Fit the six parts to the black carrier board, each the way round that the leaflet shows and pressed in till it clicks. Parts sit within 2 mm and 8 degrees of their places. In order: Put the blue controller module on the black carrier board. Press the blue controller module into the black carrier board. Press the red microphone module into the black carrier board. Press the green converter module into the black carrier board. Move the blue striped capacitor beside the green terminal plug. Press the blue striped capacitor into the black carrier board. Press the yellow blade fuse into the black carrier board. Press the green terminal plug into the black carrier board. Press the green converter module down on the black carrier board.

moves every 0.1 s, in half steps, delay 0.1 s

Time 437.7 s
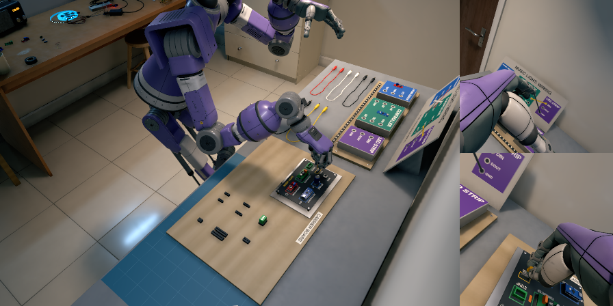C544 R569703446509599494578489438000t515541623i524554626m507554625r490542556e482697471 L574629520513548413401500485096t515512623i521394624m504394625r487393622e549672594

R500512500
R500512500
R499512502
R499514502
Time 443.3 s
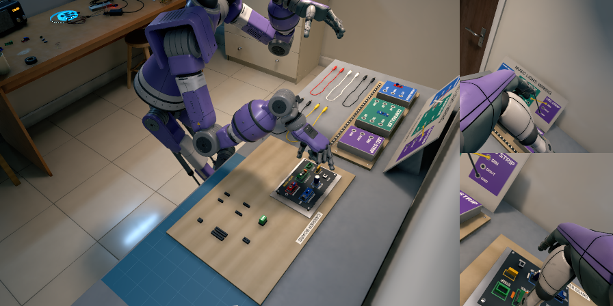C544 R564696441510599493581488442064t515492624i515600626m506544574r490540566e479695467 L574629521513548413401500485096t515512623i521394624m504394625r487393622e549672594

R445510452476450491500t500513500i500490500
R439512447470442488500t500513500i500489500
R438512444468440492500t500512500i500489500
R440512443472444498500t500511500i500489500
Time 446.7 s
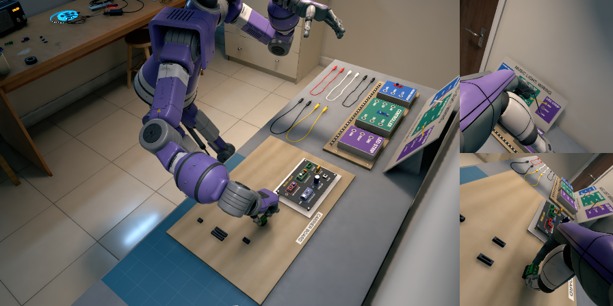C544 R521711399509599496564497576009t515530625i515563626m506543574r490540566e451660429 L574629520513548413401500485096t515512623i521394624m504394625r487393622e549672595

Rt501515495i503485494m500500498r500500498
Rt503529488i505473487m500500497r500500497
Rt504538482i506465481
R500492500i506466482m500500497r500500497
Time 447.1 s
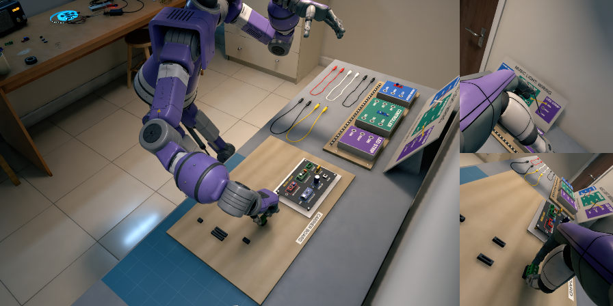C544 R521711399509599496564497576006t515531624i516560625m506544573r490541565e451660429 L574629520513548413401500485096t515512623i521394624m504394625r487393622e549672595

R500480500t505536483m500500497r500500497
R504464506498500499500m500500497
R512452517m500500497r500500497
R527456537494500495500
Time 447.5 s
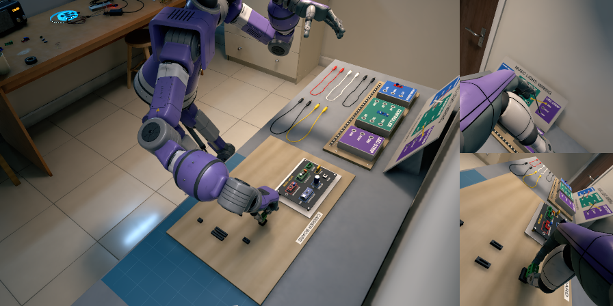C544 R522707400510599496564497576005t515532624i516560625m506544569r490541561e450659429 L574629520513548413401500485096t515512623i521394624m504394625r487393622e549672595

R547474564486500487500m500500497r500501497
R557492580483500481500
R563494587481500480500m500500497r500501498
R564492585485500484500
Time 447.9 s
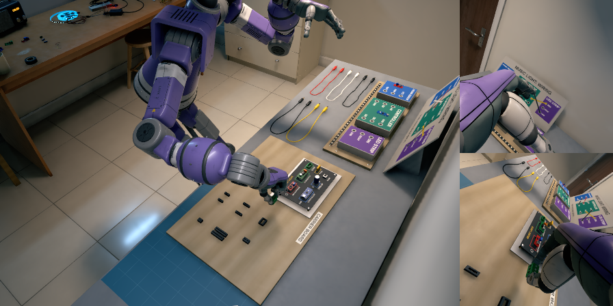C544 R531701411518598487564499577005t515532624i516560625m506544566r490541558e446662431 L574629520513548413401500485096t515512623i521394624m504394625r487393622e549672595

R565494583m500501497r500501498
R566494582503500499500
R566492580510500507500
R568492576516500514500
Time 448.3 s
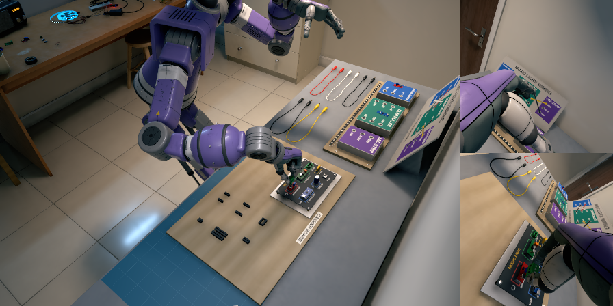C544 R545699430523595481564500577005t515532624i516560625m506545563r490542556e450665432 L574629520513548413401500485096t515512623i521394624m504394625r487393622e549672595

R567492574518500517500
R561496568517500515500
R547504555513500510500t506535483r499501500
R531514537508500506500
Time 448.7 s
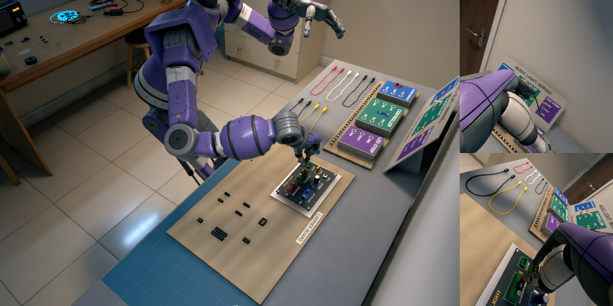C544 R558698446513599492565498576005t515532624i516560625m506545563r490542556e468667432 L574629520513548413401500485096t515512623i521394624m504394625r487393622e549672595

R514524518
R503522504
R498512499
hold
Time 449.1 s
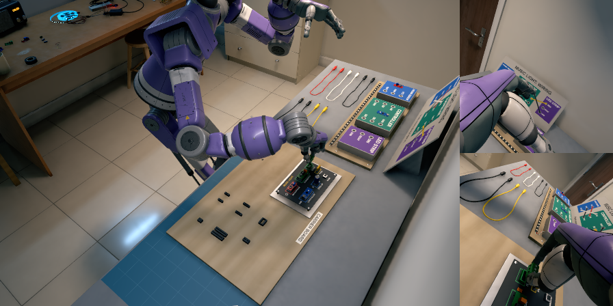C544 R562702451510599496565497576005t515532624i516560625m506545563r489543556e473670435 L574629520513548413401500485096t515512623i521394624m504394625r487393622e549672595

hold
R501504498502500496500
R501510498503502495500
R501514498t507535483
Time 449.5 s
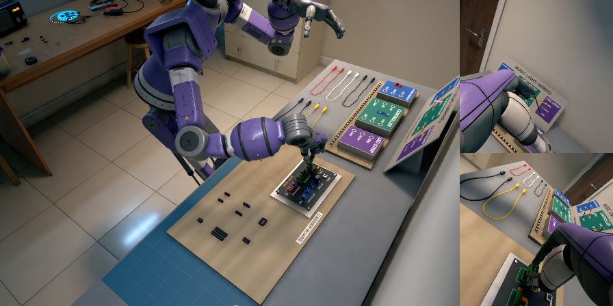C544 R562703451511599496565495576005t515532624i516560625m506545563r489543556e473670435 L574629520513548413401500485096t515512623i521394624m504394625r487393622e549672595

R501512498499500497500
R500512500
R498512499
R498516499
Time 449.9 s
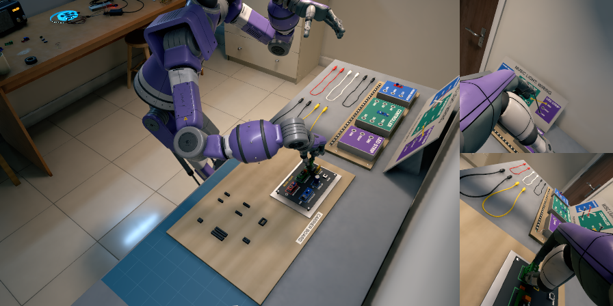C544 R563705451513599496565494576005t518532624i516560625m506545563r489543556e471672436 L574629521513548413401500485096t515512623i521394624m504394625r487393622e549672595

R496520498t503534484
R496524498
R497530496
R497534496501500503500t503534484i507465481
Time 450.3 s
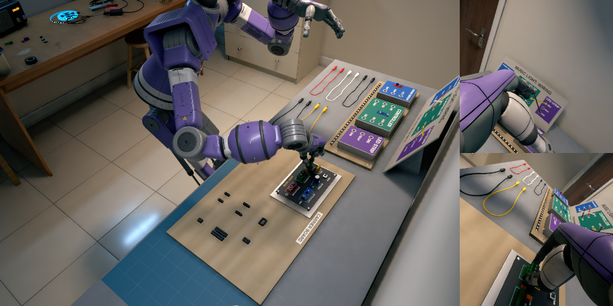C544 R562705450514599496565494576005t517533624i516561625m506545563r489543556e471672436 L574629521513548413401500485096t515512623i521394624m504394625r487393622e549672595

R497534496
R497536496
R497536496
R497538496
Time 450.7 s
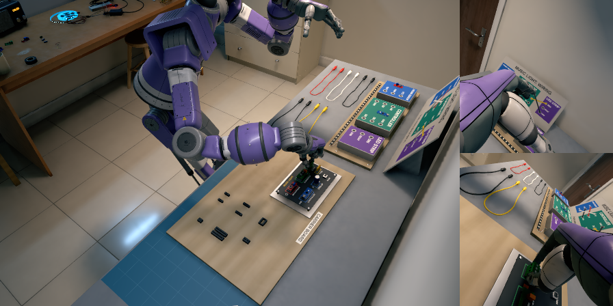C544 R562707450515599497565493576005t516533623i515561625m506545563r489543556e470672436 L574629521513548413401500485096t515512623i521394624m504394625r487393622e549672595

R497536496
R499530497
R499524497
R501518498
R500512500
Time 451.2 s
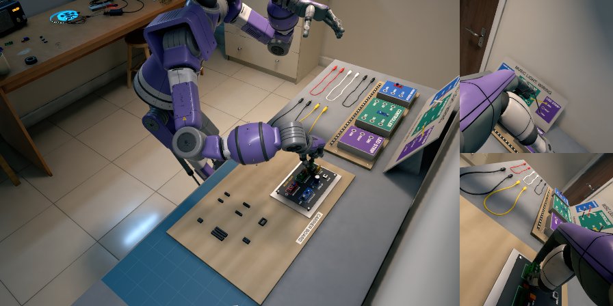C544 R562707450514599497565493576005t515533623i515561625m506545563r489543556e470672436 L574629521513548413401500485096t515512623i521394624m504394625r487393622e549672595

R502504501
R502500501
R502500501
R500500500
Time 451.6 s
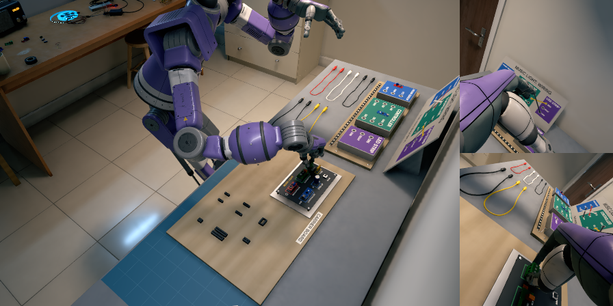C544 R562706451513599497565494576005t516533624i515561625m506545563r489543556e471672436 L574629520513548413401500485096t515512623i521394624m504394625r487393622e549672595

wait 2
Rt501518494i503481493
Rt499500500i500499500
Rt500499500i500501500
Rt500499500i500501500
Rt500499499i500501499
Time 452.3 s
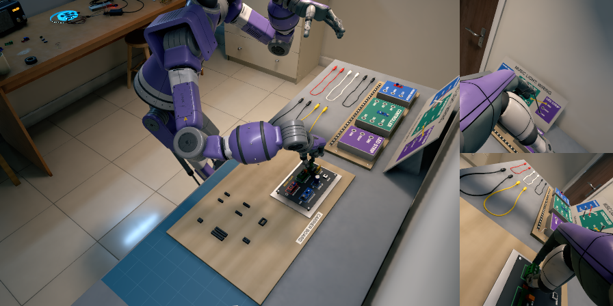C544 R562706451513599497565494576008t515530624i515563626m506545563r489543556e471672436 L574629520513548413401500485096t515512623i521394624m504394625r487393622e549672595

Rt500498500i500502500
R500500500t500491500i500509500m500499504r500498504
Rt500489501i500512500r501497506
Ri500509500m500499508r501497507
Rt500496500m500499507r500499506
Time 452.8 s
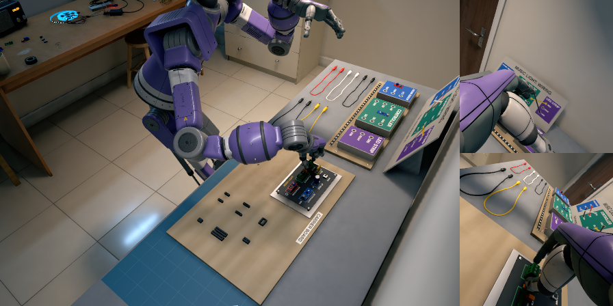C544 R562706451513599497565494576019t515523624i515570626m506544566r489541559e471672436 L574629520513548413401500485096t515512623i521394624m504394625r487393622e549672595

Rt500496500m500500506r500500504
Rm500500504r500500503
R500492500t500495501
R500478500
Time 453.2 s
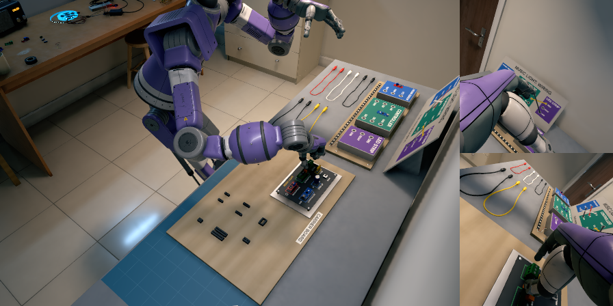C544 R563706451513599497565494576022t515522624i515575626m506543573r490540565e471672436 L574629521513548413401500485096t515512623i521394624m504394625r487393622e549672595

R494458495499502497500
R484440486494508493500t500501500
R472428476492514489500
R459418465488518483500e434464476
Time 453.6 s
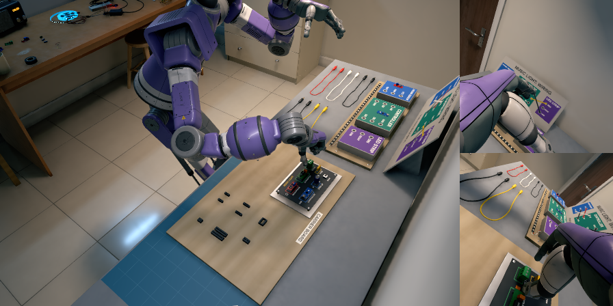C544 R561698449515599495567494574027t515517625i515575626m506543574r490540566e469669434 L574629520513548413401500485096t515512623i521394624m504394625r487393622e549672595

R455420464487520481500e427466481
R458428467489518481500e434472489
R464442472492516485500
R473454476494512489500
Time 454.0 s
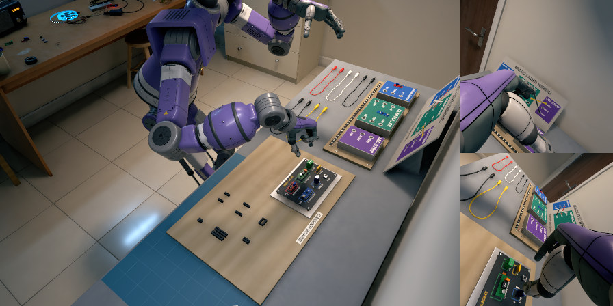C544 R553681442526595483575491565025t515519625i515575626m506543574r490540566e455662430 L574629520513548413401500485096t515512623i521394624m504394625r487393622e549672595

R483472483496508494500
R493488492497504496500
hold
hold
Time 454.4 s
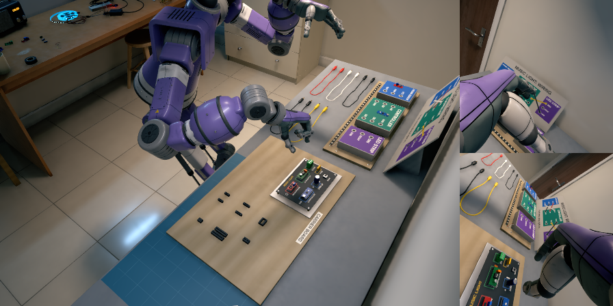C544 R549674438531593478579488560025t515519625i515575626m506543574r490540566e450661430 L574629520513548413401500485096t515512623i521394624m504394625r487393622e549672595

hold
hold
hold
hold
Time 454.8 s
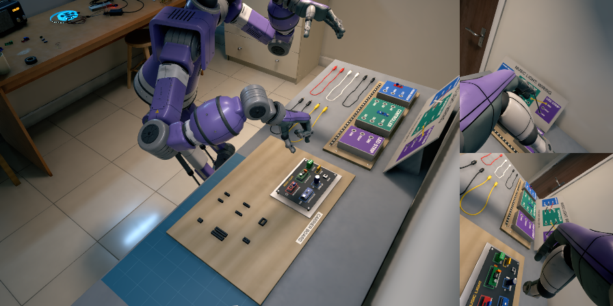C544 R549674438531593478579488560025t515519625i515575626m506543574r490540566e450661430 L574629520513548413401500485096t515512623i521394624m504394625r487393622e549672595

hold
hold
hold
hold
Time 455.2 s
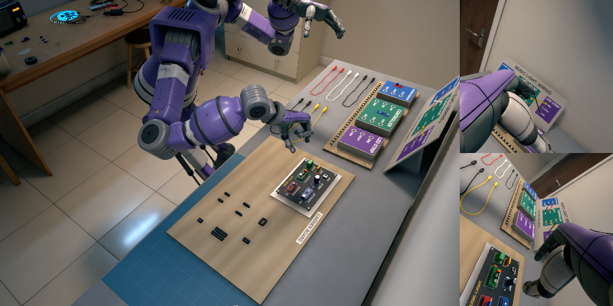C544 R549674438531593478579488560025t515519625i515575626m506543574r490540566e450661430 L574629520513548413401500485096t515512623i521394624m504394625r487393622e549672595

done
